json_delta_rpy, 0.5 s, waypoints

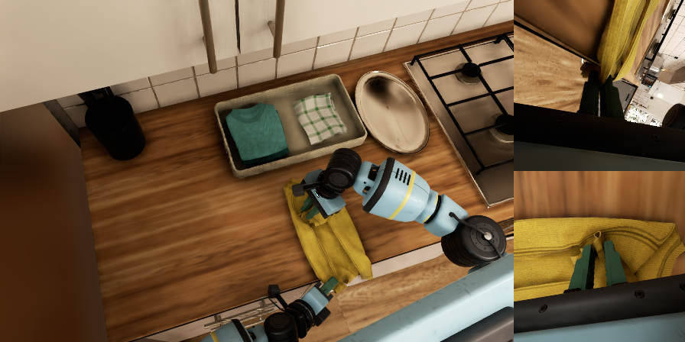R 621 29 943, -7 30 -95, 98 21 0, 15. L 431 35 922, 38 -79 -49, 22 -43 87, 5. Base. Camera 330 266 1944, 40 -13 -91, -29 -96 1

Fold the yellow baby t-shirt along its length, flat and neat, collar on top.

{"right": {"grip": 0.04}, "left": {"grip": 0.02}}
